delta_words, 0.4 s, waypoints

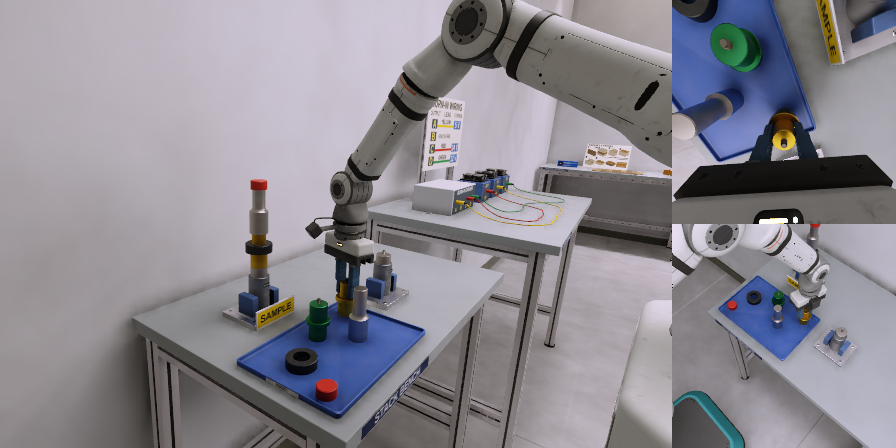R 39 351 815, 1 100 -1, -61 1 79, 29. Base. Camera 417, 1 24 97, 100 -5 0

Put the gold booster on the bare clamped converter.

R right 28 up 89 away 60 ccw 28 close 28
